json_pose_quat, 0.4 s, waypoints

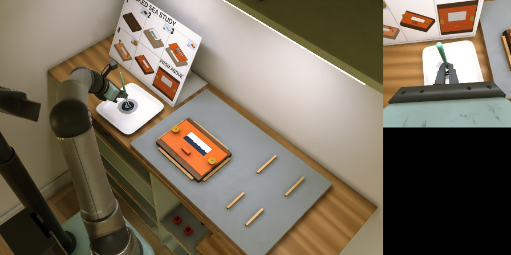R 406 413 91, 61 0 -80, -1 -100 0, 8. Base. Camera -104 -497 1203, 42 44 -79, 73 -69 0
{"arm": {"position": [0.406, 0.413, 0.091], "rotation": [0.002, 0.947, -0.003, 0.320], "gripper": 0.008}, "base": [0.000, 0.000, 0.000]}

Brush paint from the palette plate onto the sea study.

{"arm": {"position": [0.406, 0.412, 0.086], "rotation": [0.001, 0.947, -0.002, 0.320], "gripper": 0.000}}
